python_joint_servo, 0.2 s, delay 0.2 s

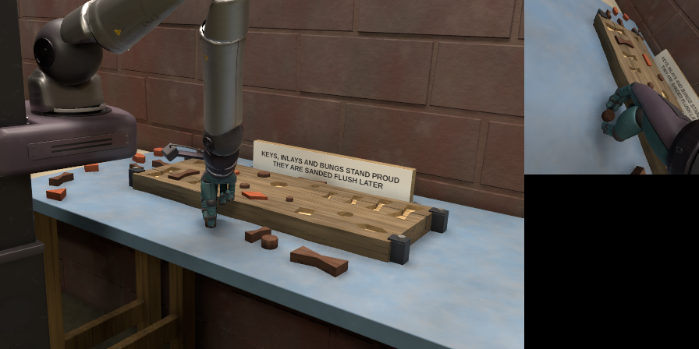R joints 72 66 35 127 36 6 -143, 336 -61 20, 0 0 -100, 57 82 0, 31, tips 15 24 124, 24 70 125, 6 70 125, -10 40 66, -21 39 60. Torso joints 812. Base. Camera -400 -976 444, 67 69 -27, 72 -69 3
arm.servo_j([1.262, 1.143, 0.616, 2.213, 0.623, 0.105, -2.502])
arm.gripper.move(0.031)
arm.move_thumb(0.015, 0.024, 0.124)
arm.move_index(0.024, 0.070, 0.125)
arm.move_middle(0.006, 0.070, 0.125)
arm.move_ring(-0.010, 0.040, 0.066)
arm.move_little(-0.021, 0.039, 0.060)
torso.move(0.812)
base.move(0.000, 0.000, 0.000)

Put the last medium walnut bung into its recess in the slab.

arm.servo_j([1.261, 1.145, 0.616, 2.212, 0.623, 0.103, -2.502])
arm.gripper.move(0.011)
arm.move_thumb(0.015, 0.035, 0.124)
arm.move_index(0.024, 0.059, 0.125)
arm.move_middle(0.006, 0.059, 0.125)
arm.move_little(-0.021, 0.039, 0.059)
